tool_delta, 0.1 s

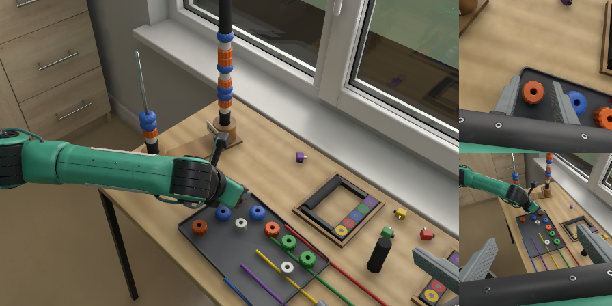R 157 423 227, -32 44 84, 89 -16 43, 110. L 25 775 652, 42 74 52, 78 -1 -63, 42. Base. Camera 817, 1 71 70, 100 -1 0

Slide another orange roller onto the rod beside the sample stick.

R500500500500500500500 L492500510501500501500 B500500500
